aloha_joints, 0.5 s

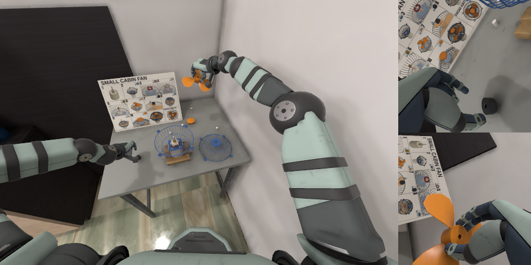R joints 119 -2 32 40 -6 -25 -48, 745 24 324, 47 16 -86, 52 74 42, 28, tips 14 17 104, 20 57 105, 5 58 106, -9 36 47. L joints 137 60 19 122 29 30 -42, 484 333 59, 8 3 -100, -99 -9 -9, 25, tips 13 -13 105, 13 -66 105, 6 -36 62, -8 -34 55. Torso joints 691. Base. Camera 134 4 621, 66 1 -75, 2 -100 0
[2.387, 1.050, 0.328, 2.126, 0.513, 0.523, -0.741, 0.31, 0.013, -0.013, 0.105, 0.013, -0.066, 0.105, 0.006, -0.036, 0.062, -0.008, -0.034, 0.055, 2.076, -0.030, 0.562, 0.697, -0.110, -0.443, -0.843, 0.34, 0.014, 0.017, 0.104, 0.020, 0.057, 0.105, 0.005, 0.058, 0.106, -0.009, 0.036, 0.047, 0.691, 0.000, 0.000, 0.000]

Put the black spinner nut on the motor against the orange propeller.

[2.256, 0.701, 0.389, 2.120, 0.713, 0.626, -0.631, 0.31, 0.013, -0.013, 0.105, 0.013, -0.066, 0.105, 0.006, -0.037, 0.061, -0.008, -0.034, 0.055, 2.081, -0.032, 0.562, 0.704, -0.108, -0.440, -0.842, 0.16, 0.013, 0.030, 0.102, 0.019, 0.050, 0.104, 0.005, 0.053, 0.104, -0.009, 0.037, 0.047, 0.691, 0.000, 0.000, 0.000]
